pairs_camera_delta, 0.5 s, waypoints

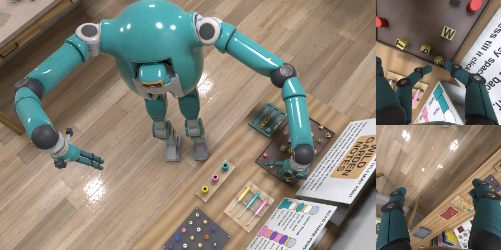R -373 138 1133, 12 45 89, 99 -5 -11, 126, tips 0 -75 146, 12 74 147, -12 74 147. L 409 205 1319, 8 44 89, 93 28 -22, 65, tips 0 21 145, 12 -103 128, -12 -20 147. Base. Camera 1361, -12 -44 -89

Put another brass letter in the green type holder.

R: position x=+0 y=+0 z=+0 | L: position x=+3 y=+6 z=+17 rotation rx=+0.0 ry=+0.3 rz=+0.5 thumb thumb_x=+0 thumb_y=+0 thumb_z=+0 index index_x=+0 index_y=+0 index_z=+1 middle middle_x=+0 middle_y=-1 middle_z=+0 | base forward=+0 left=+0 turn_left=+0.0
